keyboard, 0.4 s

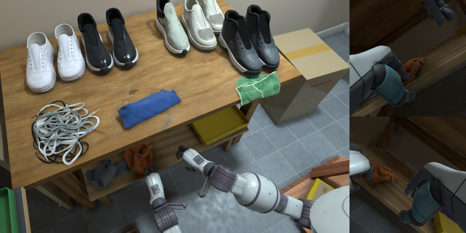R 60 1050 449, -25 92 30, -59 -39 71, 44, tips 21 26 153, 30 90 154, 6 90 154. L -102 1133 413, -28 75 60, 33 66 -68, 12, tips 22 -36 153, 23 -82 155, 9 -54 93. Base. Camera 1495, 1 83 56, 100 -1 0

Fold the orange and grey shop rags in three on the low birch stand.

L> d3 f2 s5 i4 j2 x1 index 0 2 0
